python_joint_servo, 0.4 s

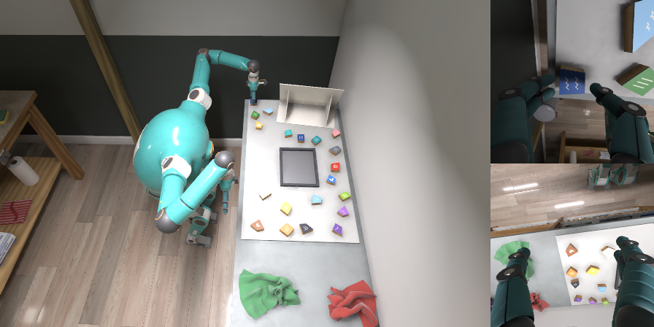R joints 155 106 -88 118 126 -115 -39, 333 -341 260, 0 0 -100, 0 100 0, 126, tips 0 -75 146, 12 74 147, -12 74 147. L joints 138 127 -111 119 -81 89 -64, 343 486 51, 0 -1 -100, 14 -99 1, 53, tips 0 36 145, 12 -34 146, -12 -34 146. Torso joints 390. Base. Camera 517 -1022 1412, -9 59 -80, 99 13 -2
right.servo_j([2.712, 1.849, -1.540, 2.056, 2.205, -2.004, -0.686])
right.gripper.move(0.126)
right.move_thumb(0.000, -0.075, 0.146)
right.move_index(0.012, 0.074, 0.147)
right.move_middle(-0.012, 0.074, 0.147)
left.servo_j([2.404, 2.221, -1.944, 2.076, -1.422, 1.553, -1.121])
left.gripper.move(0.053)
left.move_thumb(0.000, 0.036, 0.145)
left.move_index(0.012, -0.034, 0.146)
left.move_middle(-0.012, -0.034, 0.146)
torso.move(0.390)
base.move(0.000, 0.000, 0.000)

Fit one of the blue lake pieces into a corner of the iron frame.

left.servo_j([2.377, 2.218, -1.974, 2.084, -1.441, 1.498, -1.121])
left.gripper.move(0.042)
left.move_thumb(0.000, 0.030, 0.145)
left.move_index(0.012, -0.030, 0.146)
left.move_middle(-0.012, -0.030, 0.146)
